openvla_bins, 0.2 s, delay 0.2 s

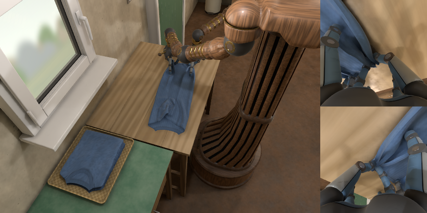R 262 -338 1988, -3 62 78, -97 -19 12, 1, tips 0 -1 177, 117 0 177, 0 20 177, -115 0 177. L 106 -356 2016, 12 64 76, -97 -9 24, 1, tips 0 8 179, 117 0 176, 0 -12 179, -117 0 177. Base. Camera 2135, -6 -63 -77

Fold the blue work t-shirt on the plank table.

127 126 120 129 126 130 0 128 128 128 128 128 128 128 128 128 128 128 128 126 126 119 128 130 127 0 128 128 128 128 128 128 128 128 128 128 128 128 128 128 128
